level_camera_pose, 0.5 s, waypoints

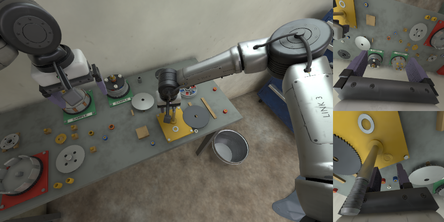R 6 535 344, -1 100 7, -99 0 -14, 40. L -218 291 231, 0 100 0, -91 0 -41, 94. Base. Head -24 59. Camera 585, 0 85 52, 100 0 0
R502634336499600507401500486040 L445573308500600500409500459094 B500500500 E500500

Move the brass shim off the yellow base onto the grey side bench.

R501642336499600507401500487040
